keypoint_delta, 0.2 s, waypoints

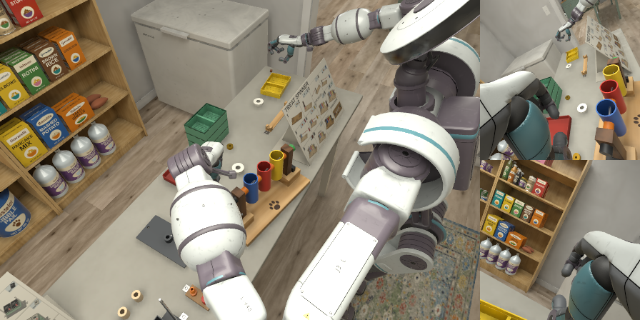R 137 956 1536, -50 86 7, -78 -49 40, 21, tips 24 30 133, 25 87 135, 8 54 93. L -116 785 620, 2 99 11, -9 11 -99, 14, tips 24 -34 133, 26 -83 135, 9 -54 93. Base. Camera 1907, -4 76 65, 100 6 0

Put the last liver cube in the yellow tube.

R479534542532511492518516492t500499500i500501500m500500500 L462489461501501504488497513t500500500i500500500m500500500 B500500500
